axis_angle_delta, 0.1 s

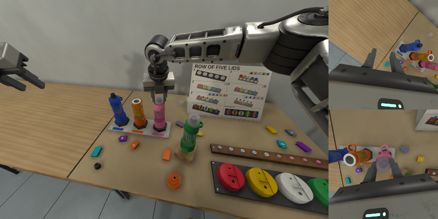R 522 -23 996, 26 0 -97, 0 -100 0, 37. L 459 365 1112, 49 9 -87, 18 -98 0, 39. Base. Head -5 40. Camera 125 -8 1268, 76 -7 -64, -9 -100 0

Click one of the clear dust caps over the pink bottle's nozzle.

right position: -0.1 0.0 -0.1; rotation: 0.69 0.70 -0.19 0.1; gripper: 5.5
left position: 0.0 0.0 0.0
base: 0.0 0.0 0.0
